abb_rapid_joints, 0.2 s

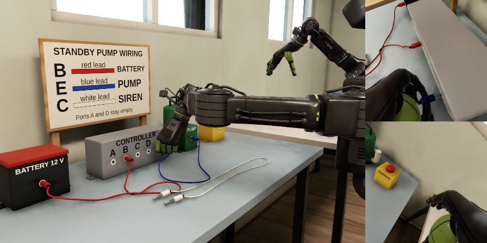R joints 111 65 -66 95 -96 100 -152, 462 -365 304, 0 0 -100, 100 0 0, 96, tips 15 -12 123, 21 106 124, 4 106 125, -13 107 122, -28 104 102. L joints 91 30 -91 74 67 -94 146, 622 219 40, 34 -27 -90, 6 -95 31, 2, tips 17 -34 106, 18 -57 109, 7 -44 64, -10 -43 57, -22 -42 52. Torso joints 300. Base. Camera -87 972 352, 63 -75 -19, -77 -64 0
T_ROB_R: MoveAbsJ [111.4,64.9,-65.9,95.2,-95.7,100.4,-151.5], vmax, fine, tool0;
T_ROB_R: g_MoveTo 96.0;
T_ROB_R: Set_thumb [14.9,-12.0,123.1];
T_ROB_R: Set_index [21.1,105.6,124.2];
T_ROB_R: Set_middle [3.9,106.3,125.3];
T_ROB_R: Set_ring [-12.6,106.7,121.6];
T_ROB_R: Set_little [-28.2,104.4,102.2];
T_ROB_L: MoveAbsJ [91.4,30.1,-91.2,74.4,66.7,-94.4,145.8], vmax, fine, tool0;
T_ROB_L: g_MoveTo 1.6;
T_ROB_L: Set_thumb [16.8,-34.2,105.9];
T_ROB_L: Set_index [18.2,-57.3,108.9];
T_ROB_L: Set_middle [6.7,-44.4,63.6];
T_ROB_L: Set_ring [-10.1,-42.9,56.7];
T_ROB_L: Set_little [-22.0,-41.6,51.7];
Set_torso [300.4];
Set_base [0.0,0.0,0.0];

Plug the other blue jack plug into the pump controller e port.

T_ROB_R: MoveAbsJ [111.3,64.8,-66.0,95.0,-95.8,100.4,-151.6], vmax, fine, tool0;
T_ROB_L: MoveAbsJ [91.2,28.8,-91.1,71.3,66.4,-93.6,144.2], vmax, fine, tool0;
T_ROB_L: g_MoveTo 0.0;
T_ROB_L: Set_thumb [19.8,-46.8,99.4];
T_ROB_L: Set_index [21.2,-44.8,101.3];
T_ROB_L: Set_ring [-10.3,-42.9,56.5];
T_ROB_L: Set_little [-21.7,-41.6,51.7];
Set_base [0.1,0.0,0.0];
